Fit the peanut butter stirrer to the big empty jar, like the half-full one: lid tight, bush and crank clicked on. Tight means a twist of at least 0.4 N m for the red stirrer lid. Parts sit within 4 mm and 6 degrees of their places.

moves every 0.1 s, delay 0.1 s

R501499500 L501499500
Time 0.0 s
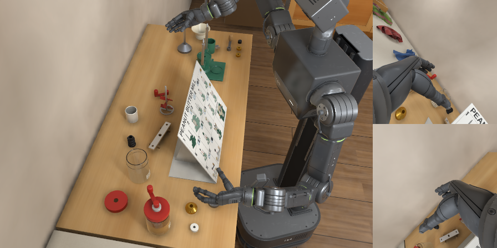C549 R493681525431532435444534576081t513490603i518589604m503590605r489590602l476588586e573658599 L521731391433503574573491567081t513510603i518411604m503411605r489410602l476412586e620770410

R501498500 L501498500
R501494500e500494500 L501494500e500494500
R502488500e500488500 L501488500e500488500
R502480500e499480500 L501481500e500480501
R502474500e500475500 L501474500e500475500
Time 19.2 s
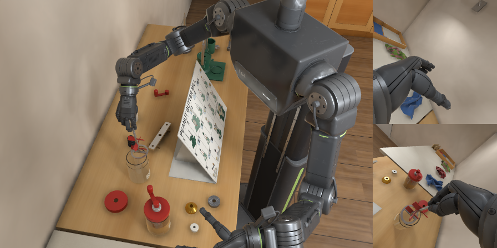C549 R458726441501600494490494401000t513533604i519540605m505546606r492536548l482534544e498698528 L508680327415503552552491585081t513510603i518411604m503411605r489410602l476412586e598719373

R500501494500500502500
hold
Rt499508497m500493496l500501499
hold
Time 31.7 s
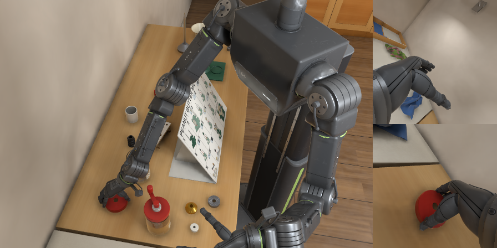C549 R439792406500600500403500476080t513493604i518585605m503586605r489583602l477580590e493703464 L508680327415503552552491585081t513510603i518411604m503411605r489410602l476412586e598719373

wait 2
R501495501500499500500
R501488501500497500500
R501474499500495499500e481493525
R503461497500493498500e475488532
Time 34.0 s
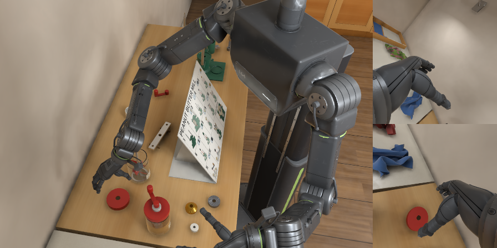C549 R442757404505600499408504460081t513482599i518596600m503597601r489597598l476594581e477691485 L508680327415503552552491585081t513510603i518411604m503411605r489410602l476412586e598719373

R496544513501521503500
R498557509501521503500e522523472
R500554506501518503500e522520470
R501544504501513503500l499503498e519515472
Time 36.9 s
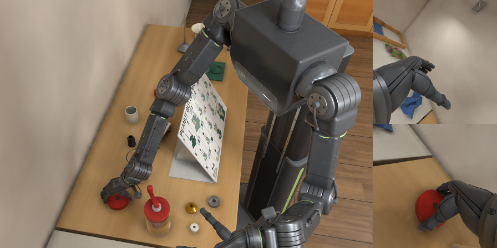C549 R440792408500600500400500492081t513493604i518587604m503588605r490585602l476584588e494703464 L508680327415503552552491585081t513510603i518411604m503411605r489410602l476412586e598720373

Rt501540499i499476504m500487501r500492501
Rt501543498i499472504m501482501l501497501
Rr501491501
Rm501484500
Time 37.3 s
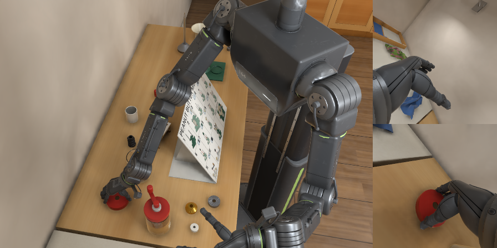C549 R440792408500600500400500492079t513495605i518587605m503587605r489584602l477582589e493703464 L508680327415503552552491585081t513510603i518411604m503411605r489410602l476412586e598720373

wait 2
R501495501500497500500i498476503m501486500
R501488501500494499500
R500474498500490497500
R500460495501486496500e474486530
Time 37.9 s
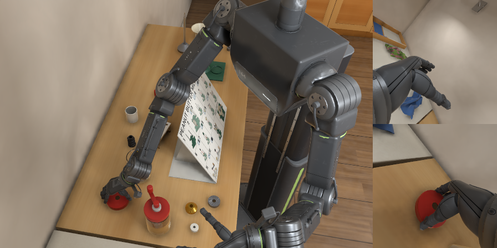C549 R440791408501600500400501490079t513494605i518586605m503587605r489584602l477581589e492703466 L508681327415503552552491585081t513510603i518411604m503411605r489410602l476412586e598720373

R501448490501482495500
R502443485501479494500
R504444484501477494500
R505447484501476494500
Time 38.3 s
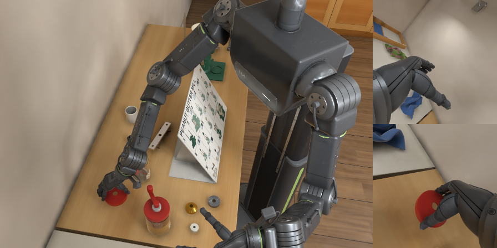C549 R440777405505600502404505473079t513494605i518586605m503587605r489584602l477581589e484698476 L508680327415503552552491585081t513510603i518411604m503411605r489410602l476412586e598720373

R507451486500475495500
R508454488500474496500
R510456490499474497500e482476511
R512457492499474497500t500545498m502485500r502493501
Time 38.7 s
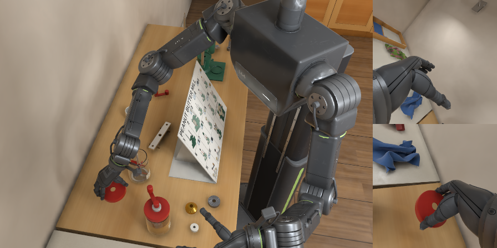C549 R442761400509599505415510449079t513495605i518586605m503587605r489584602l477581589e477691481 L508680327415503552552491585081t513510603i518411604m503411605r489410602l476412586e598720373

R513458494499474498500
R515458496499474498500
R516459497498474499500
R518459498498474500500
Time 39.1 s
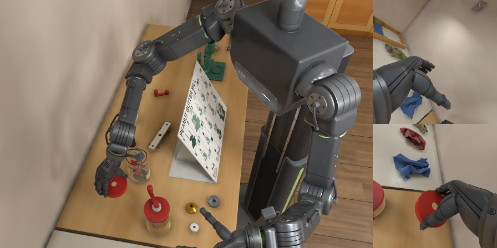C549 R446748398510599507433512427079t513494605i518586605m503586605r489584602l477581589e472684485 L508680327415503552552491585081t513510603i518411604m503411605r489410602l476412586e598719373

R519460500497474500500
R520460500497474501500
R521461502497474501500
R521461503496474501500
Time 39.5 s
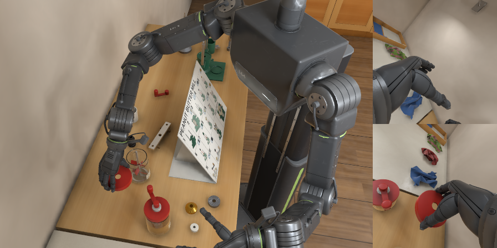C549 R452735397507600507457509410079t513494605i519586605m503586605r489584602l477581589e469679489 L508680327415503552552491585081t513510603i518411604m503411605r489410602l476412586e598720373

R523462505496474502500e493481513
R523463506496474502500
R524465507496475503500t499544498i497476502
R523468507496477503500
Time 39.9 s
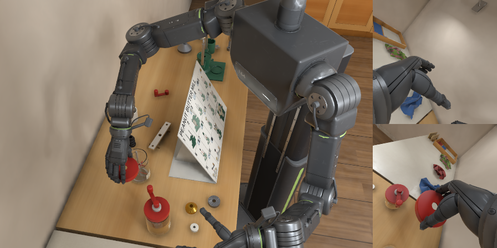C549 R459723398503600504484505401079t513494605i519586605m503586605r490584602l477581589e467673494 L508680327415503552552491585081t513510603i518411604m503411605r489410602l476412586e598720373

R519473506496481502500
R514480504497486501500
R508487503498491500500
hold
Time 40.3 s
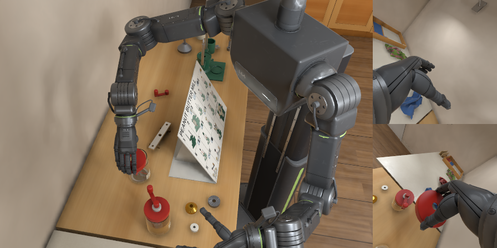C549 R464715400500600501504501400079t512494605i518585605m503586605r489584602l477581589e466669497 L508680327415503552552491585081t513510603i518411604m503411605r489410602l476412586e598720373

R502497501
hold
hold
B500500496
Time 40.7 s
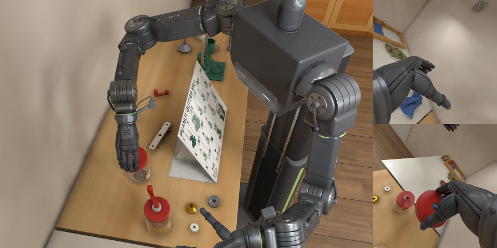C549 R465713400500600500510500401079t512494605i518585605m503586605r489584602l477581589e466669498 L508680327415503552552491585081t513510603i518411604m503411605r489410602l476412586e598720373

B501499484
B502498466
B503497450
Rt501544498r502492501 B504496438
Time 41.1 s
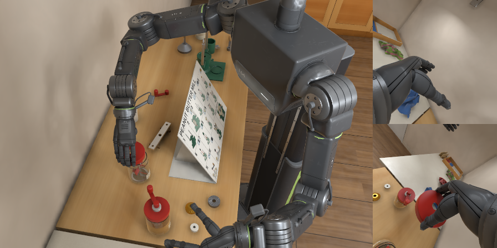C549 R462713407500600500504500400079t512494605i518585605m503586605r489584602l477581589e468669503 L500681332418503558557491582081t513510603i518411604m503411605r489410602l476412586e594720372

B504496431
B504496430
B504496435
B503496446
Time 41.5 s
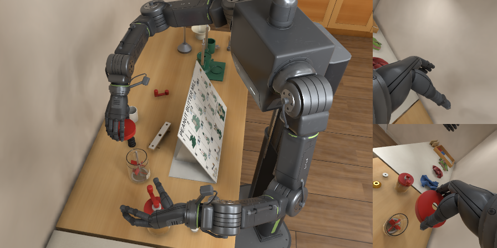C549 R453713432500600500485500401079t512494605i518585605m503586605r490584602l477581589e477669524 L475680351431503572572491569081t513510603i518411604m503411605r489410602l476412586e577720372

B502498460
B501499478
hold
hold
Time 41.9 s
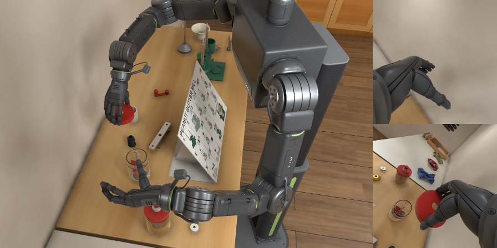C549 R451713446500600499475499403079t512494605i518585605m503586605r490584602l477581589e485669536 L465680363438503579578491562081t513510603i518411604m503411605r489410602l476412586e566720374

hold
hold
hold
hold
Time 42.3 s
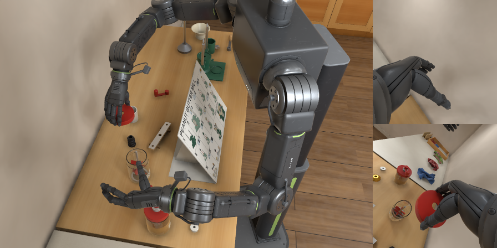C549 R451713445500600500475500403079t512494605i518585605m503586605r490584602l477581589e485669536 L465680362438503579578491562081t513510603i518411604m503411605r489410602l476412586e566720374

Lt500501500i500498500
Rt502544498i497477502 Lt500507497i500492496m500495498r500498499
Lt500514493i500488493m500490494r500492496l500496497
Lt499517489i500483489m500483488r500486492l499491493
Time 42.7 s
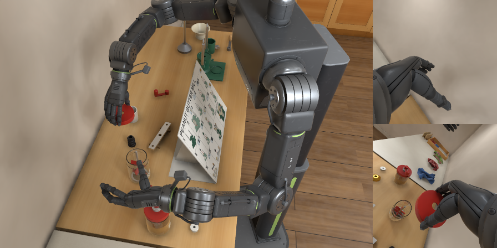C549 R451713445500600500475500403079t513494605i518585605m503586605r490584602l477581589e485669536 L465680362438503579578491562081t513514602i518408603m503408604r489409601l476412586e566720374

Lt500514489i500485489m500487491r500485490l498485486
Lt500507493i500489491m500491493r500491493l498487488
Lt500503496i500494494m500494496r500494495
Lt500501498i500497496r500495496
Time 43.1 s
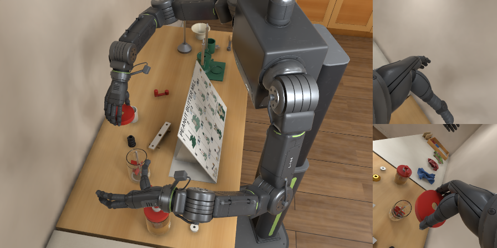C549 R451713445500600500475500403079t514494605i517585605m503586605r490583602l477581589e485669536 L465680362438503579578491562081t512530591i518393593m503393594r489394592l475400576e566720374

Rt499544498 Li500501500m501500500r500499499
L500501505500500501500t500495505i500507505m500506504r500506504l501505505
L498504512500501502500t500490508i500505504r500506504
L494508526499503504500i500505504m500505504r500505504
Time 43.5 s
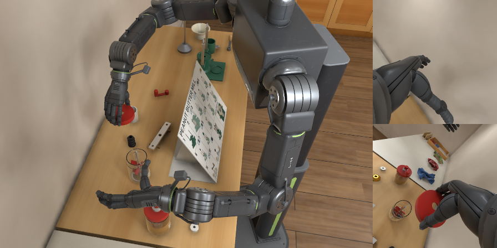C549 R451713445500600500475500403079t514494605i517585605m503586605r490583602l477581589e485669536 L465681363438503579578491562081t512528592i518394593m504393594r489394592l476401577e566720374

L490510540496505506500t500499501i500505504m500505504r500505504e502504512
L486510552492507507500t500502499m500505503r500504503e502503509
L484509559488508507500t500501499i500503502m500503502l500499499e498502507
L487512560487508506500t500497502e498502508
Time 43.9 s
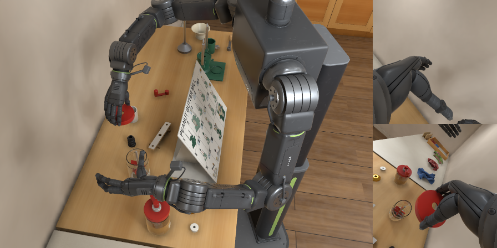C549 R451713445500600500475500403079t514494605i517585605m503586605r490583602l477581589e485669536 L462683373441502581581498559081t513524596i518399597m503399598r489399596l476404580e566721378

L491518559488507505500t500498501i500503501e504501505
Rt498543498m502485500 L498529556491504502500t500491504i500506503m500504501e513502508
L504540553495501500500t500498501i500501500m500501500e522502508
L508548550499499498500t500493503i500503501m500502501e527502508
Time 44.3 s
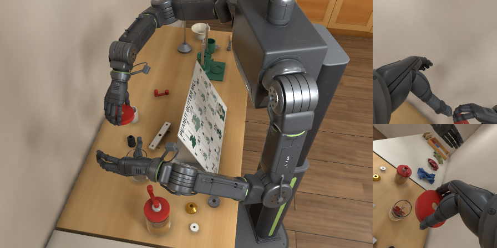C549 R451713445500600500475500403079t513494605i517585605m503586605r490583602l477581589e485669536 L458691394448511584585510552081t513518598i517404600m503402599r489400596l477404580e567722380

L510552548501499497500t500503499i500497498m500498500e527502511
L511554548502498497500i500497499e523501511
L511555548502498496500e519500511
L511555548502498496500e515500510
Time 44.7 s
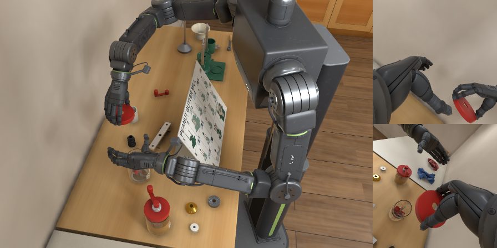C549 R451713445500600500475500403079t512494605i517585605m503586605r490583602l477581589e485669536 L461707410446512583584507553081t512519598i518401598m503400599r489400596l477404580e576722384

L511555547501498496500
L511555543501498496500
L510556538
L509559527499499496500
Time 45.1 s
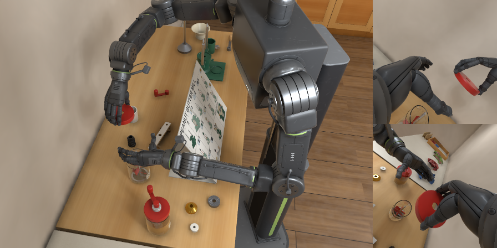C549 R451713445500600500475500403079t512494605i517585605m503586605r490583602l477581589e485669536 L464725424444513582583503556081t512520598i518401598m503400599r489400596l476404580e581722388

L508563513497499496500
L507566499496500495500
L506569490495500495500
Rt501544499i497478503 L506569485495500495500
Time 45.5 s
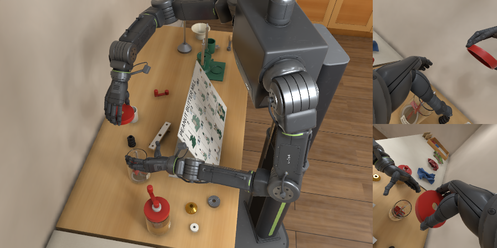C549 R451713445500600500475499403079t512494605i517585605m503586605r490583602l477581589e485669536 L466746429444517581583501556081t512520598i518401598m503400599r489400596l476404580e578722384

L505566483494500496500
L505556485495500496500
L504543489495500497500
L503528493
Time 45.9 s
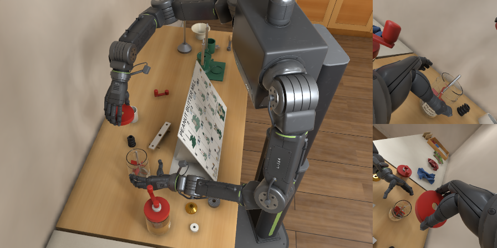C549 R451713445500600500475500403079t512494605i517585605m503586605r490584602l477581589e485669536 L467765425445522580583500556081t512520598i518401598m503400599r489400596l476404580e568720375

hold
hold
hold
hold
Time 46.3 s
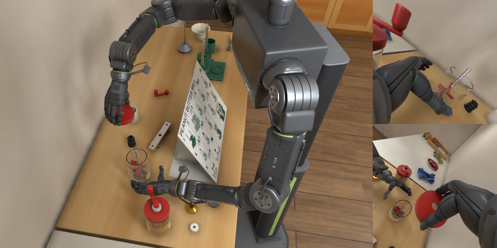C549 R451713445500600500475500403079t512494605i517586605m503586605r490584602l477581589e485669536 L467772423445526580583500556081t512520598i518401598m503400599r489400596l476404580e565720375

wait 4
L502499500
hold
hold
Rt502543499r501492501 L501499500
hold
